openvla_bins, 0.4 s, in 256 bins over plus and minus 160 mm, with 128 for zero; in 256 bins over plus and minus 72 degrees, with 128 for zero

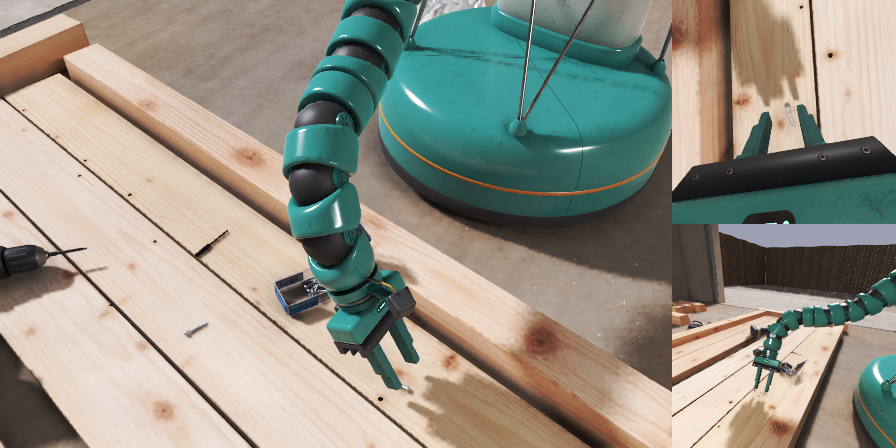R 85 188 772, 44 82 38, -57 58 -58, 37. Camera 749, -1 -71 -70

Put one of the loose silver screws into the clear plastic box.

129 130 130 128 128 128 85
